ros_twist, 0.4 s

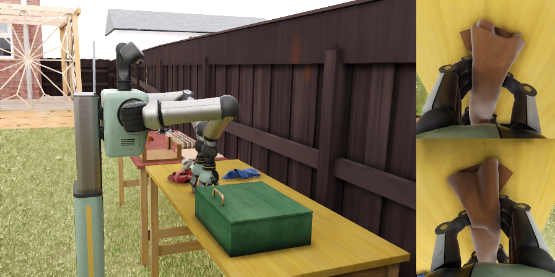R 422 -74 26, -1 0 -100, -100 1 1, 22, tips 0 -26 144, 23 12 146, 0 14 146, -23 14 147. L 427 63 24, -2 1 -100, 100 1 -2, 25, tips 0 27 145, 23 -14 146, 0 -16 146, -23 -16 146. Base. Camera -126 -1734 634, 31 94 -18, 95 -31 1

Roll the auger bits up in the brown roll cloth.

right_twist: {linear: {x: 0.000, y: 0.001, z: 0.021}, angular: {x: 0.00, y: 0.00, z: 0.00}}
right_gripper: {position: 0.001}
right_thumb: {thumb_x: 0.000, thumb_y: 0.009, thumb_z: -0.002}
right_index: {index_x: 0.000, index_y: -0.007, index_z: -0.002}
right_middle: {middle_x: 0.000, middle_y: -0.004, middle_z: 0.000}
right_ring: {ring_x: 0.000, ring_y: -0.007, ring_z: -0.002}
left_twist: {linear: {x: 0.000, y: 0.000, z: 0.023}, angular: {x: 0.00, y: 0.00, z: 0.00}}
left_gripper: {position: 0.010}
left_thumb: {thumb_x: 0.000, thumb_y: 0.000, thumb_z: 0.000}
left_index: {index_x: 0.000, index_y: 0.000, index_z: 0.000}
left_middle: {middle_x: 0.000, middle_y: 0.000, middle_z: 0.000}
left_ring: {ring_x: 0.000, ring_y: 0.000, ring_z: 0.000}
cmd_vel: {linear: {x: 0.000, y: 0.000}, angular: {z: 0.000}}
